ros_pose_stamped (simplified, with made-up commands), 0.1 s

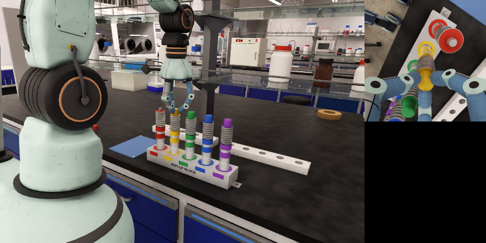R 306 -18 1010, 0 1 -100, 100 -2 0, 14, tips 0 -15 145, 14 8 145, -13 7 145. Base. Camera -284 -437 1205, 79 53 -31, 56 -83 2
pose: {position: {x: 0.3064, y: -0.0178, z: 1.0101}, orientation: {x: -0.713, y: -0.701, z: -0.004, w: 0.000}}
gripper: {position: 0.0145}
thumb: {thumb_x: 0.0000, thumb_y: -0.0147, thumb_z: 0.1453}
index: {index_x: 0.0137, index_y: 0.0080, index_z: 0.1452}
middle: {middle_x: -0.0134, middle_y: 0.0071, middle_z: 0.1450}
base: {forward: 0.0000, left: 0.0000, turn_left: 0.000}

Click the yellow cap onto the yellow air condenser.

pose: {position: {x: 0.3065, y: -0.0179, z: 1.0107}, orientation: {x: -0.713, y: -0.701, z: -0.003, w: 0.000}}
gripper: {position: 0.0181}
thumb: {thumb_x: 0.0000, thumb_y: -0.0177, thumb_z: 0.1453}
index: {index_x: 0.0162, index_y: 0.0096, index_z: 0.1452}
middle: {middle_x: -0.0159, middle_y: 0.0086, middle_z: 0.1451}
